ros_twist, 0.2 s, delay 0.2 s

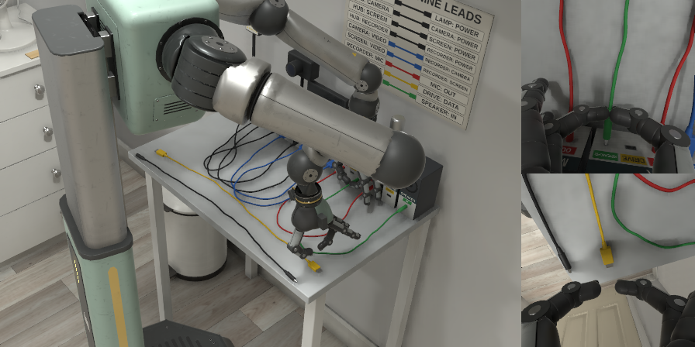R 324 -243 60, 11 -14 -98, 99 7 10, 14, tips 0 -17 129, 23 102 129, 0 15 130, -23 101 131. L 552 -37 31, -14 -12 -98, -29 95 -7, 0, tips 0 11 129, 23 -77 146, 0 -6 132, -23 -77 146. Base. Camera -319 -1189 1156, 37 70 -61, 89 -45 2

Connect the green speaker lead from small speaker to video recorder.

right_twist: {linear: {x: 0.000, y: 0.000, z: 0.000}, angular: {x: 0.00, y: 0.00, z: 0.00}}
right_gripper: {position: 0.015}
right_thumb: {thumb_x: 0.000, thumb_y: 0.000, thumb_z: 0.000}
right_index: {index_x: 0.000, index_y: 0.000, index_z: 0.000}
right_middle: {middle_x: 0.000, middle_y: 0.000, middle_z: 0.000}
right_ring: {ring_x: 0.000, ring_y: 0.000, ring_z: 0.000}
left_twist: {linear: {x: 0.003, y: 0.005, z: -0.003}, angular: {x: 0.05, y: -0.14, z: -0.03}}
left_gripper: {position: 0.000}
left_thumb: {thumb_x: 0.000, thumb_y: -0.015, thumb_z: -0.010}
left_index: {index_x: 0.000, index_y: 0.000, index_z: 0.000}
left_middle: {middle_x: 0.000, middle_y: 0.023, middle_z: -0.017}
left_ring: {ring_x: 0.000, ring_y: 0.000, ring_z: 0.000}
cmd_vel: {linear: {x: 0.000, y: 0.000}, angular: {z: 0.00}}
